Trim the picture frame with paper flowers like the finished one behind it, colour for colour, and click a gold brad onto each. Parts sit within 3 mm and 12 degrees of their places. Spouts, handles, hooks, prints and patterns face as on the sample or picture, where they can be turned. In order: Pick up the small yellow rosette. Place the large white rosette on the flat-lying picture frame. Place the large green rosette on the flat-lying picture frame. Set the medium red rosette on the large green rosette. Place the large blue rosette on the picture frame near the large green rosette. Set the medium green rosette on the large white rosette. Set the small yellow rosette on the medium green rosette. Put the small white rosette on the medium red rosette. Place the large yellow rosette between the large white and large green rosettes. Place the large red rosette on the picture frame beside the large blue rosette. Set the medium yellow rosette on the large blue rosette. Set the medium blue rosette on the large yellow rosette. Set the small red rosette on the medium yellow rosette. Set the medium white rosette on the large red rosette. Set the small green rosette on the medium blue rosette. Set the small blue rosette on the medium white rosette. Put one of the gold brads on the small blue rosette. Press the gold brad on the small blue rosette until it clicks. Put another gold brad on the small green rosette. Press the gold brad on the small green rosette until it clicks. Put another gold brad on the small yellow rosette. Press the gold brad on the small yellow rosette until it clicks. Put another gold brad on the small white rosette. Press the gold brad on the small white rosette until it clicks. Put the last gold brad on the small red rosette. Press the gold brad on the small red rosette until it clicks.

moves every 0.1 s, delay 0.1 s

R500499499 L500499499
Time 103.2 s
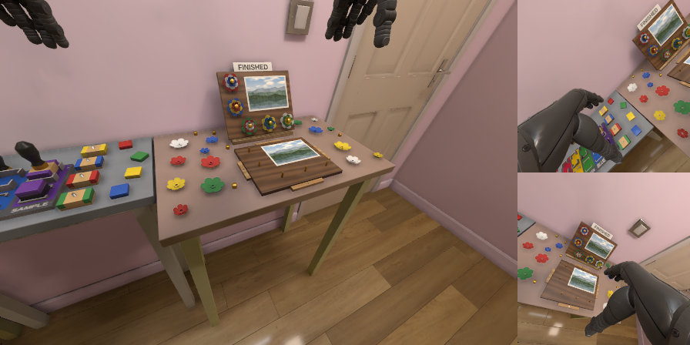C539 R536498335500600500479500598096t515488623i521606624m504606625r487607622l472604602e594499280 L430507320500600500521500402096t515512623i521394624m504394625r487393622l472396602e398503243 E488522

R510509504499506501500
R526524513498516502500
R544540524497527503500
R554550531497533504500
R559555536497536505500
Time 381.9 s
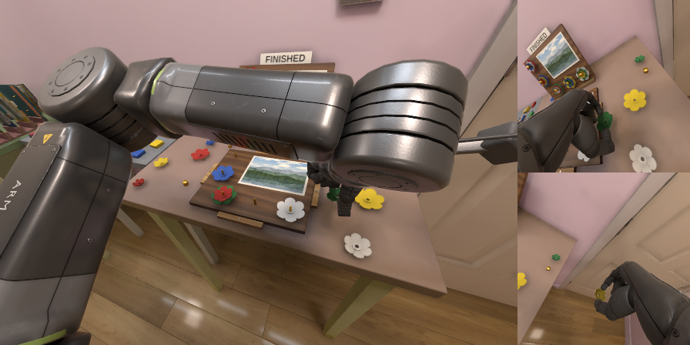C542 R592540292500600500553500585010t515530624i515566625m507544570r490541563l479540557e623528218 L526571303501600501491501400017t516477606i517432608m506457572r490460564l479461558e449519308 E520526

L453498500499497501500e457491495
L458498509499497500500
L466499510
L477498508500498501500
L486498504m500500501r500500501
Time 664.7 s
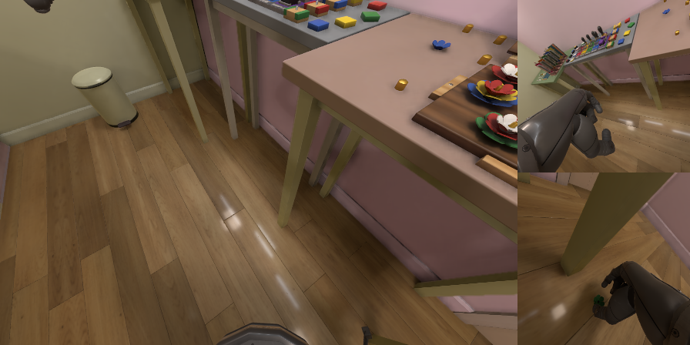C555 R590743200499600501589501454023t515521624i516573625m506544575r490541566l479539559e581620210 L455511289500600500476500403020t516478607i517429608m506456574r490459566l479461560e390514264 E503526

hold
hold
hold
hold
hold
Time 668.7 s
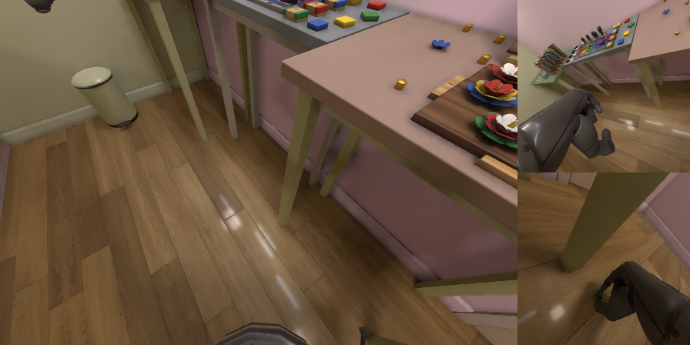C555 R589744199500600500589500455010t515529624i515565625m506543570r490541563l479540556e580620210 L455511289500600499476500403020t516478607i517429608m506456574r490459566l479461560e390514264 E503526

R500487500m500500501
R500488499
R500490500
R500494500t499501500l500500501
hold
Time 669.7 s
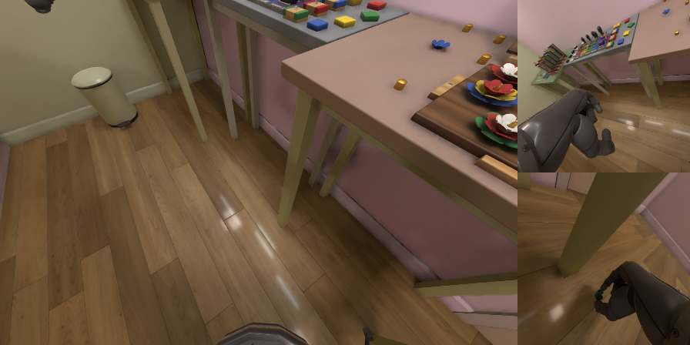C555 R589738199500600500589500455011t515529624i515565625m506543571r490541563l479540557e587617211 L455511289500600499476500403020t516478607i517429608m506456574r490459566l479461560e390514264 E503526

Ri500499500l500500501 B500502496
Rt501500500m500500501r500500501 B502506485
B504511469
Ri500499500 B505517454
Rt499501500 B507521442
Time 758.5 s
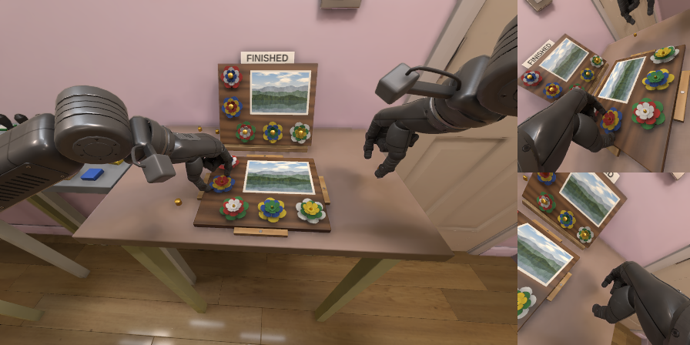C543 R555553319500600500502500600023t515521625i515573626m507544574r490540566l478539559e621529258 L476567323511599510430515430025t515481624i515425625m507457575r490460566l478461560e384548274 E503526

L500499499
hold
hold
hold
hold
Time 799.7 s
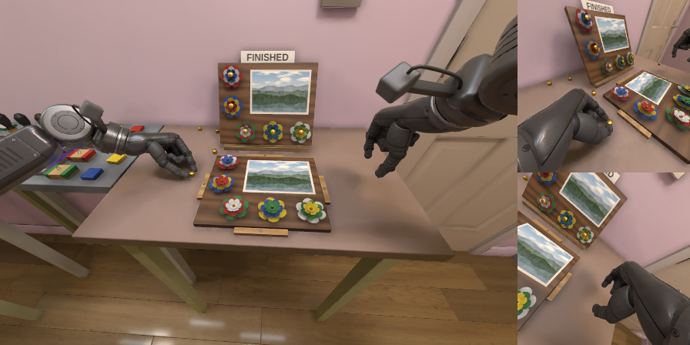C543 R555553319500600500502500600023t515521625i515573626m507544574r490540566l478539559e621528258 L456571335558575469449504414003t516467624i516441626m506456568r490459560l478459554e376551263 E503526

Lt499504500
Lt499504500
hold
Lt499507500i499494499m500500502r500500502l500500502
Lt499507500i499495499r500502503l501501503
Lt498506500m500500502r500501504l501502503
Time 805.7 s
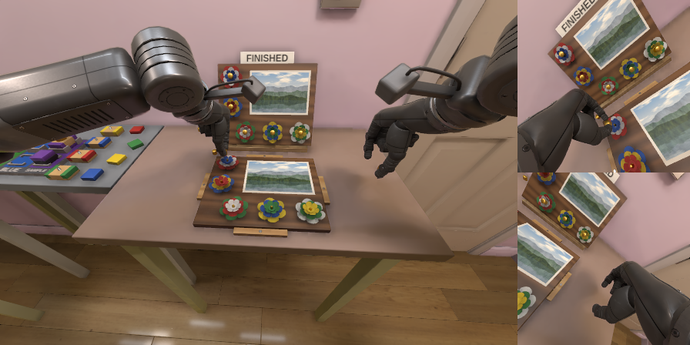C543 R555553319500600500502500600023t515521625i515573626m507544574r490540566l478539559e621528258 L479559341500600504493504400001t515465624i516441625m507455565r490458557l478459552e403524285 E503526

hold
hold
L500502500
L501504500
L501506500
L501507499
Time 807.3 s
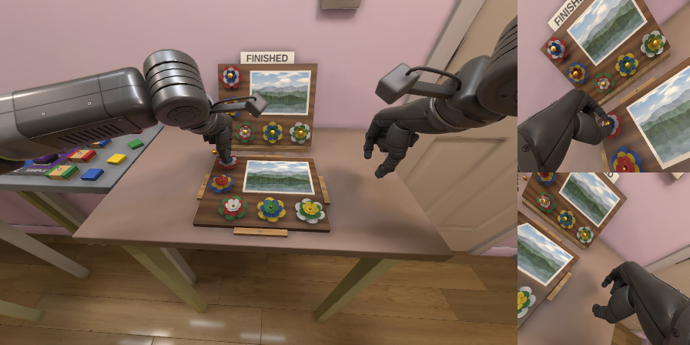C543 R555553319500600500502500600023t515521625i515573626m507544574r490540566l478539559e621529258 L480564341500600504493504400003t515466624i516440626m507455565r490459558l478459552e403526286 E503526

Lt500502500i500497500
L499499499t500502500
Lm500500502r500500502l500501501
Lt500501500i499499500m500502504r500500503l501502503
Lt500501500m500500503r500501503l501502503
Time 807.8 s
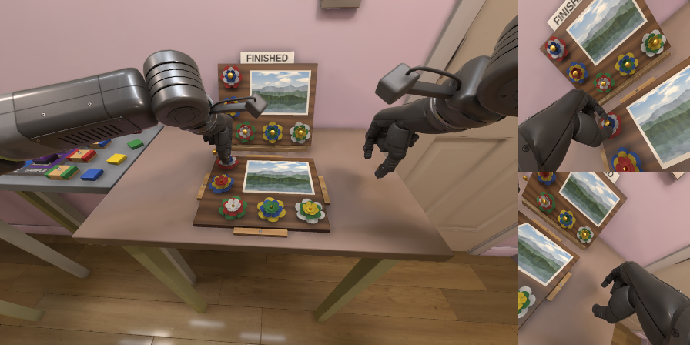C543 R555553319500600500502500600023t515521625i515573626m507544574r490540566l478539559e621528258 L479565341500600504493504400007t515468624i516437626m507456566r490459559l478460553e403526286 E503526

Lt500501500m500500502l500501505
Lm500500502r500500502
L500498499r500500502
L500495499m499500502l501500502
L500492499m499500502r500500502
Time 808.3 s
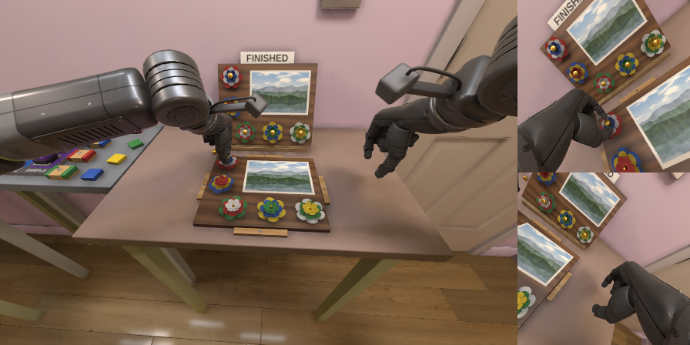C543 R555553319500600500502500600023t515521625i515573626m507544574r490540566l478539559e621528258 L480564341500600504493504400007t515469624i515437625m507457569r491460562l478461558e403526286 E503526

L499490499m500500502
L500491499m500500502r500500502
L500493499m500500502r499500502
Lm500500502
Lm500500502r500500501
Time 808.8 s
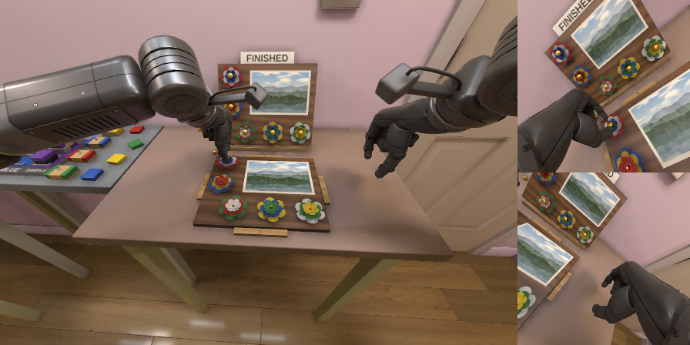C543 R555553319500600500502500600023t515521625i515573626m507544574r490540566l478539559e621528258 L480561341500600504492504400007t515469624i515437626m506457572r490460565l479461560e404525286 E503526

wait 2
Lt500496500i501505500
L499500500
Li501505500
Lt500497500i500505500
Lt500497500i500505500
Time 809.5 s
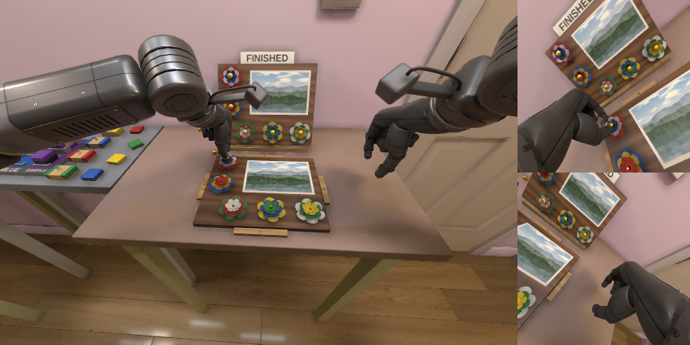C543 R555553319500600500502500600023t515521625i515573626m507544574r490540566l478539559e621529258 L480561341500600504492504400001t515465624i516442626m506457574r490460566l479461560e404525286 E503526

Lt500497500i501506500
Lt500496500i501505499
hold
Lt500496500
Lt500496500i500501500
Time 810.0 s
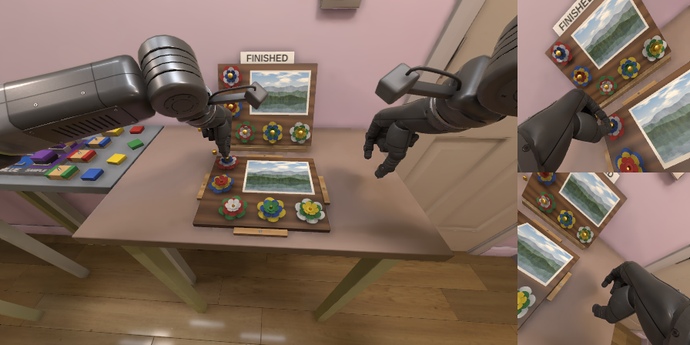C543 R555553319500600500502500600023t515521625i515573626m507544574r490540566l478539559e621528258 L480561341500600504492504400000t515461624i517448625m506457574r490460566l479461560e404525286 E503526

L499500499t500499500i500501500
Lt500496498i500505498m500500499r500500499l500499499
L500501499t500495498i501506498m500500497r500500497l500500498
Ll500500497
L500501499m500500497r500500497l500500497
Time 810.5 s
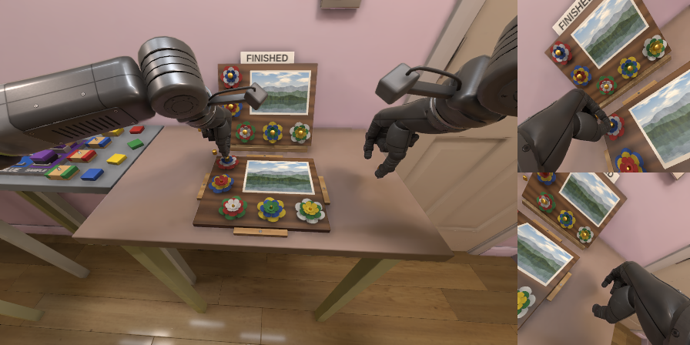C543 R555553319500600500502500600023t515521625i515573626m507544574r490540566l478539559e621528258 L480562341500600504493504400000t515460624i517448625m506457572r490460564l479461558e404525286 E503526

L499501499m500500497
L499502499r500499498l500499498
L499503499
L499503499t501494498i501507498
L499504498t501493498i501508498m500499498r499499498l500499499
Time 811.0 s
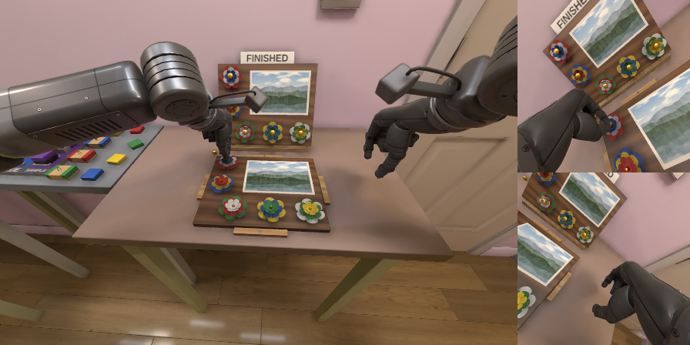C543 R555553319500600500502500600023t515521625i515573626m507544574r490540566l478539559e621528258 L480563341501600505493505400000t515460624i517449625m506457569r490459561l478460555e404526286 E503526

L500506499l500499498
L500507499m500500497r500499498
L499507499i501505498m500500498
Lt501493499i501504499m500500501r500500501l501501501
Lt501494499i501503499m500500503r500501502l501501502
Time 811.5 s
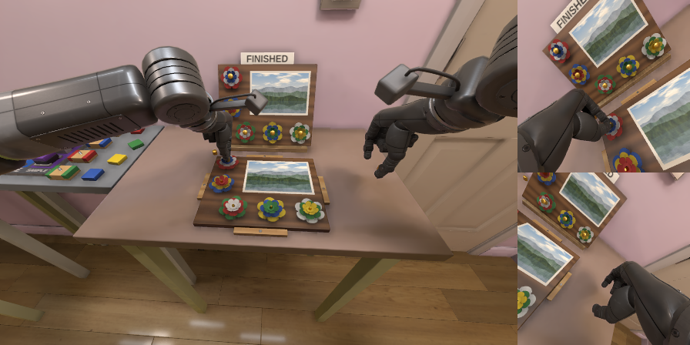C543 R555554319500600500502500600023t515521625i515573626m507544574r490540566l478539559e621529258 L480563342501600505493505400000t515460625i517450625m506456566r490458559l478459553e403527286 E503526

Lt501495499i500501499m500500504r500501503l501501503
Lm500500504r500501503l500501503
Lt500496499i499500500m500500503r500501503
L499504499t501489497i501509497m500501500r499500500l500499500
L499500499m500500498r500500498l501499499
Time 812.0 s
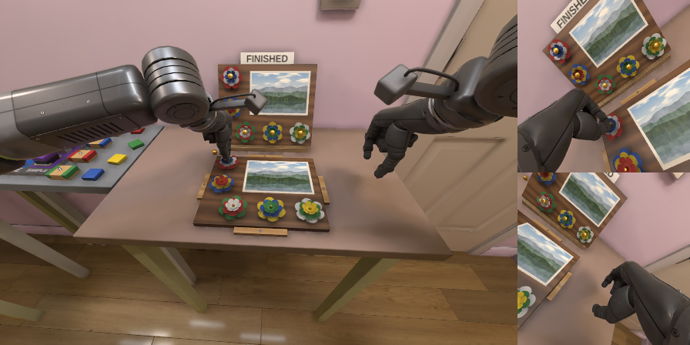C543 R555554320500600500502500600023t515521625i515573626m507544574r490540566l478539559e621529258 L480563342501600505493505400000t514460625i517449625m506456571r490459563l478461557e403527286 E503526

L499497499t501495498i501504498m500500499r500500499e501495499
L499494499t501504499i499493500m500500502r500500502l500500501
L499492499500499500500t500509500i498487501m500500505r500501504
L498494500500498500500t501509500i498485501r500501503l500500502
L497497502500495500500t500507500i499492500r500500502l500500502
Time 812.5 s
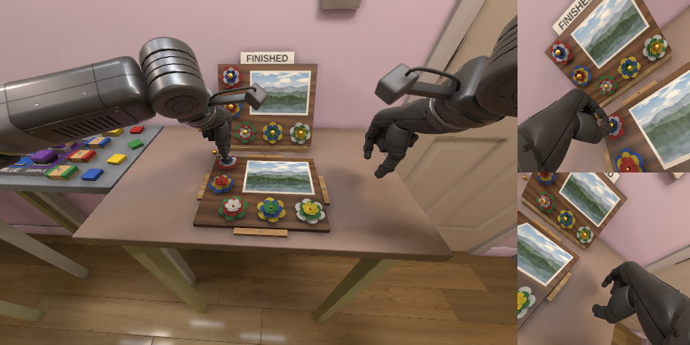C543 R555553319500600500502500600023t515521625i515573626m507544574r490540566l478539559e621528258 L479561341500600504494504400004t515467625i515439626m506456574r490460565l478460557e404525286 E503526

L496499504500493500500
L494500507499489500500
L492501509499486500500l500501501
L491502510499484500500
L490502510499483500500l501501501
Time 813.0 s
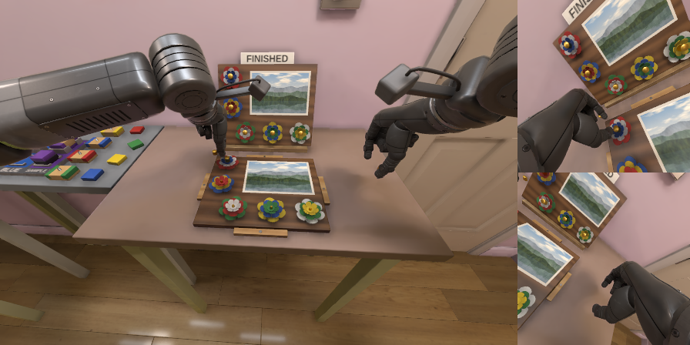C543 R555553319500600500502500600023t515521625i515573626m507544574r490540566l478539559e621529258 L476562346500600503514503401008t515470624i515437626m506456574r490460566l478461559e407524287 E503526

L490502511499483500500
L490502511500483500500
L490503512500482500500e513497505
L490503511499482500500
L491502511499483499500
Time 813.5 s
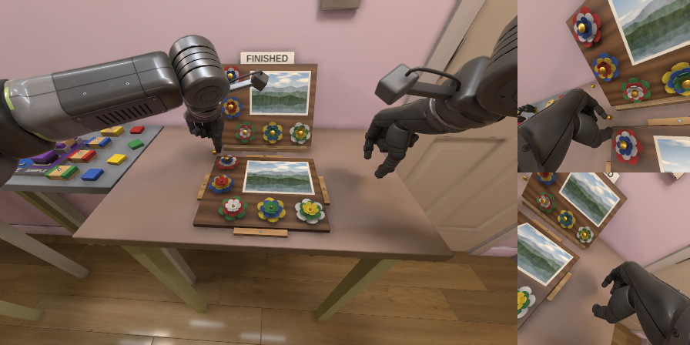C543 R555553319500600500502500600023t515521625i515573626m507544574r490540566l478539559e621529258 L471564352500600501544501410008t515470624i515437626m506456574r490460566l479461560e413523290 E503526

L491503509500485500500
L492504508500488500500
L494504506500490500500
L496503503500493500500
L498503501
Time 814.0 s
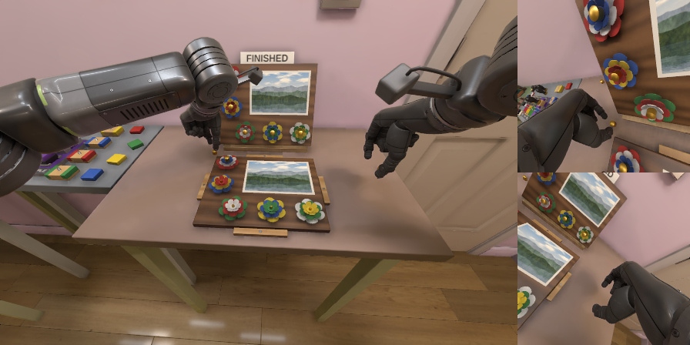C543 R555553319500600500502500600023t515521625i515573626m507544574r490540566l478539559e621528258 L468566356500600500562500422008t515470624i515437626m506456574r490460566l479461560e417524292 E503526

L499502500500499500500
L499500500
hold
hold
L500503499502500501500
L501506498503500502500
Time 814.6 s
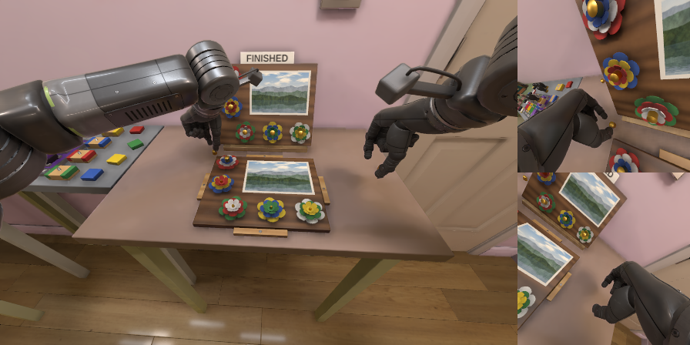C543 R555553319500600500502500600023t515521625i515573626m507544574r490540566l478539559e621528258 L468566356500600500563500422008t515470624i515437626m506456574r490460566l479461560e418525292 E503526

L500510498502500502500
L499509499t500498500i500503500
L499507499t500495500i501505500
L500504499i501506500
Lt500496500i501506500
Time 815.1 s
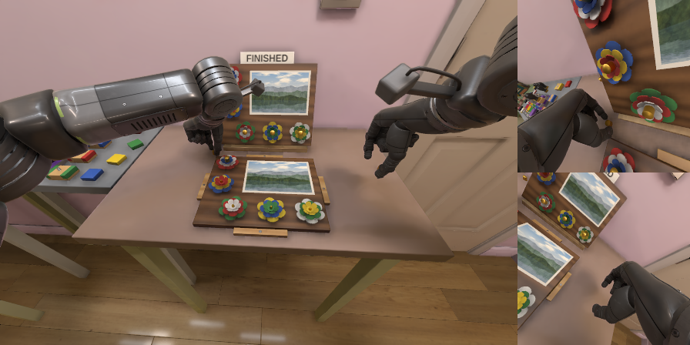C543 R555553319500600500502500600023t515521625i515573626m507544574r490540566l478539559e621528257 L468571356498600503563504422004t515467624i516440626m506456574r490460566l479461560e418527292 E503526

Lt500499499i500502499
Lt501495498i501506497m500500498r500500499l500500498
Lt501493498i501507497m500500497r500500497
Li501506498m500500497l501500497
L499499499m500500497r500500497
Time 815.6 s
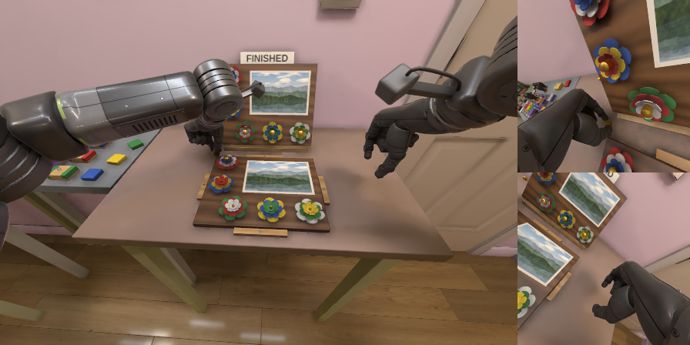C543 R555553319500600500502500600023t515521625i515573626m507544574r490540566l478539559e621529258 L468571356498600503563503422002t515466624i516443625m506456572r490460564l479461558e418527293 E503526

Lm500500497r500500497l501499497
L499498499m500500497r500500497
L499495499
L499491499m500500497r500499497l500500498
L500484496501502500500e500490497
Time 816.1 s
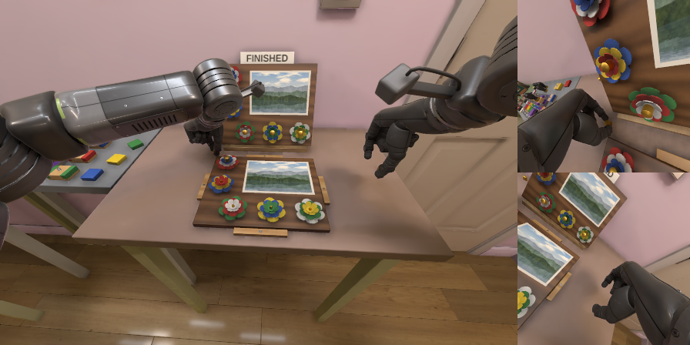C543 R555553319500600500502500600023t515521625i515573626m507544574r490540566l478539559e621528258 L468570356498600503563503422002t515466624i516442625m507456568r490460560l479460555e418526292 E503526

L501479490501504500500
L503478479500508500500m500500498r499499499l500499499
L505482469500512500500
L507488462500516500500
L508493459500518500500
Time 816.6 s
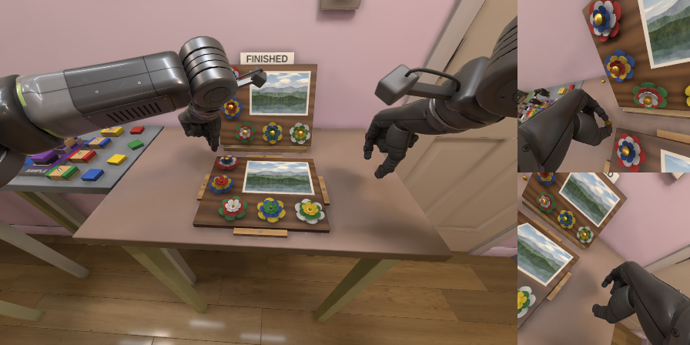C543 R555554319500600500502500600023t515521625i515573626m507544574r490540566l478539559e621529258 L470561347498600504551504414002t515466624i516442625m507456565r490458558l478459553e411521288 E503526

L510497458499518500500e482497490
L512498458499518500500e486496491
L516498460499518500500e490497494
L518499462499518500500e495499496
L523498464500518500500
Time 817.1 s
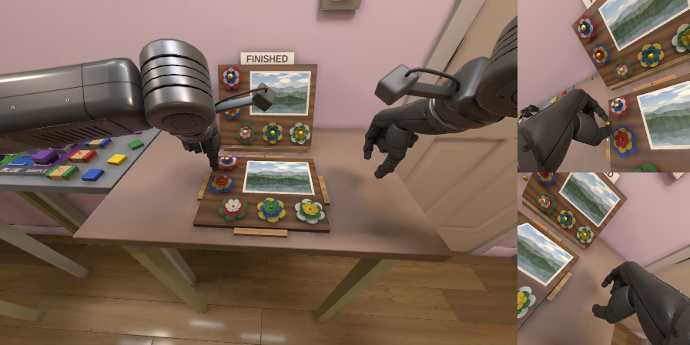C543 R555554319500600500502500600023t515521625i515573626m507544574r490540566l478539559e621529258 L477560326499600504521504402002t515466624i516442625m507456565r490458558l478459553e405520284 E503526

L526498467500518499500
L531497471499518499500
L534498476499518500500
L534498480500517500500
L532498483500516500500e519497507
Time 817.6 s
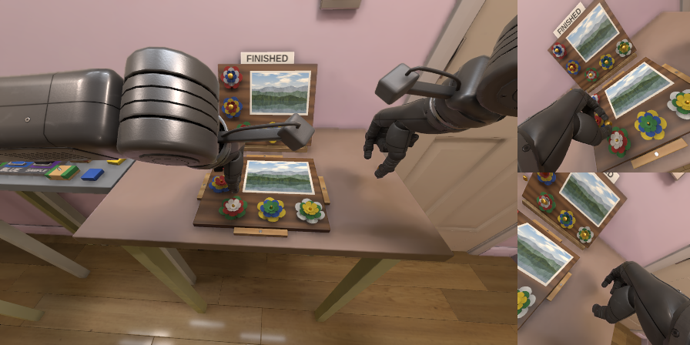C543 R555553319500600500502500600023t515521625i515573626m507544574r490540566l478539559e621529258 L492560311500600504489504401002t515466624i516442625m507456565r490458558l478459553e411519287 E503526

L527499486500513500500e515495505
L521498489500510499500e512499505
L514498492500507499500e508502504
L507499495500504499500e505501502
L503500497
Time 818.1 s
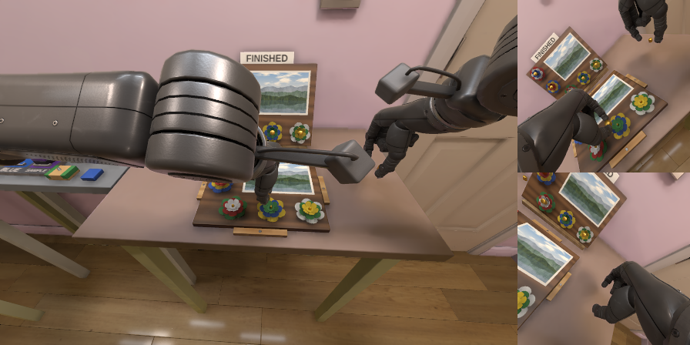C543 R555553319500600500502500600023t515521625i515573626m507544574r490540566l478539559e621529258 L504559306501600504471504405002t515466624i516442625m507456565r490458558l478459553e417517289 E503526

L500499498
hold
hold
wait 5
L499501499
L500504499
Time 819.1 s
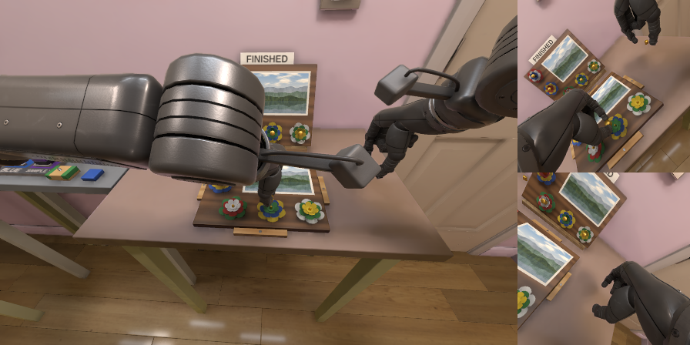C543 R555554319500600500502500600023t515521625i515573626m507544574r490540566l478539559e621529258 L504560305502600504470504405002t515466624i516442625m507456565r490458558l478459553e417517289 E503526

L501506499
L501507499
L500506499
L499505499
L499504499
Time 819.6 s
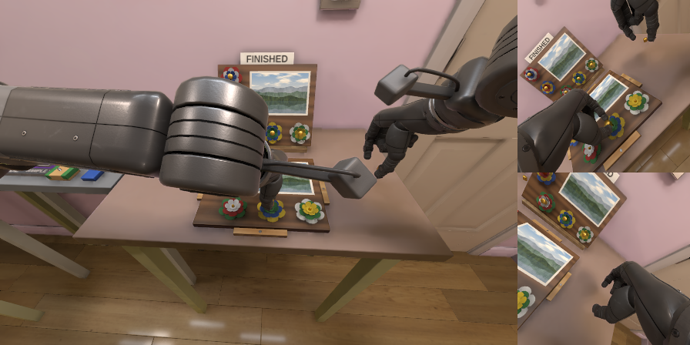C543 R555554319500600500502500600023t515521625i515573626m507544574r490540566l478539559e621529258 L505563305502600504470504405002t515466624i516442625m507456565r490458558l478459553e417519290 E503526

L499503499
L499502499t502493498r500499499
L499501499t501495499i500504499
Lt500498500i500501500r500499500
Lt499501500i500499500r500501500
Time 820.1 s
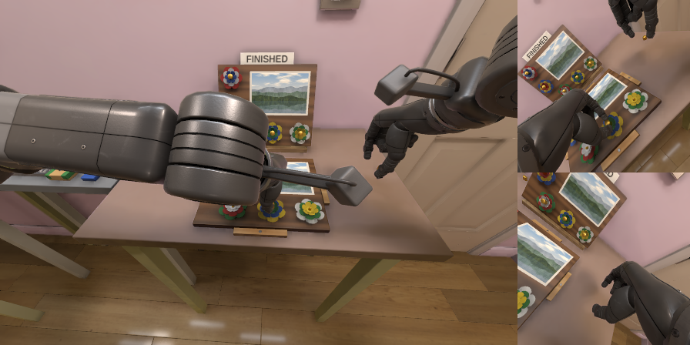C543 R555554319500600500502500600023t515521625i515573626m507544574r490540566l478539559e621529258 L505565305502600504470504405002t516466624i516442625m507456565r490458557l478459552e418520290 E503526

Lt499501500
L499499499t500502500i500498500
Lt500502500i500498500
Lt500502500i500498500
Li499497500m500501503r500500503l500501502
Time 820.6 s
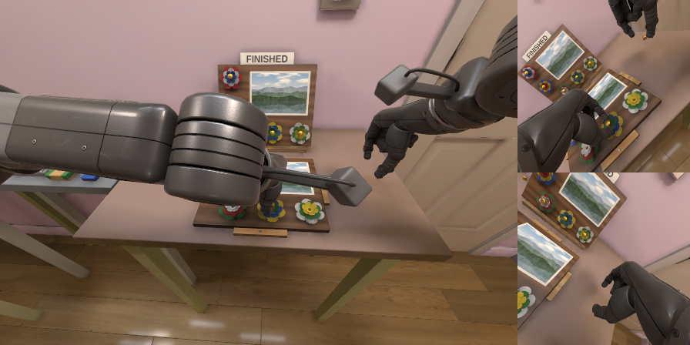C543 R555554319500600500502500600023t515521625i515573626m507544574r490540566l478539559e621529258 L505565305502600504470504405006t515469624i516440625m507456565r490459557l478459552e418520290 E503526

Lm500502504r500501504l500501504
Lm500500507l500501503
hold
Lr500500502l500500502
Lm499500502
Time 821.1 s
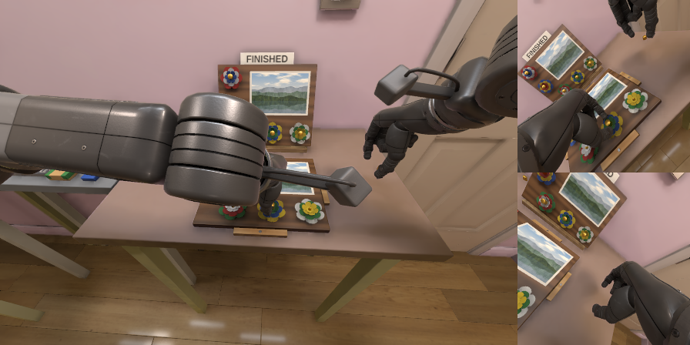C543 R555554319500600500502500600023t515521625i515573626m507544574r490540566l478539559e621529258 L505565305502600504470504405008t515470624i515437625m507456572r490460561l478461556e418520290 E503526

Lm499500502r500500502l501500502
L499498499r500500502l501500502
L499495499m500500501r500500502
L499493499r500500502
L500491499
L500491499
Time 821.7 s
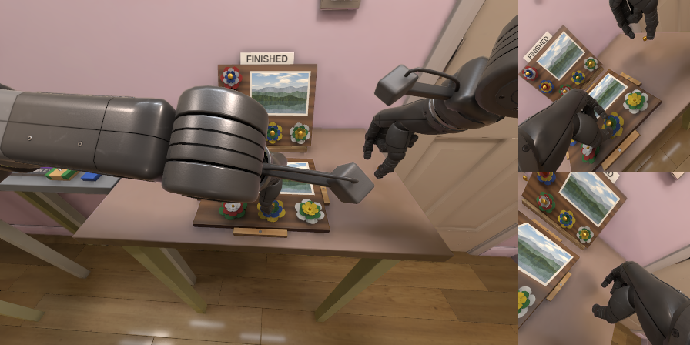C543 R555554319500600500502500600023t515521625i515573626m507544574r490540566l478539559e621529258 L505563305502600504470504405008t515470624i515437625m506457574r490460565l479461559e418519290 E503526

L500493499
hold
hold
hold
Lt500495500i501505500
hold
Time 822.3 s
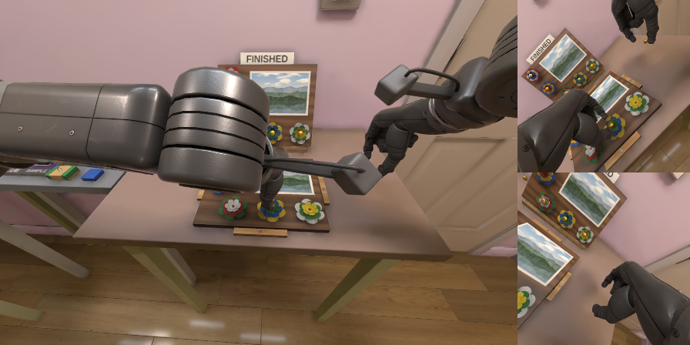C543 R555554319500600500502500600023t515521625i515573626m507544574r490540566l478539559e621529258 L505561305502600504470504405007t515469624i515438626m506457574r490460566l479460559e418518290 E503526

L499500500t500495500i500505500
Lt500495500i500505500
Lt500495500i500505500
Lt500495500i501506500
Lt500495500i501505500
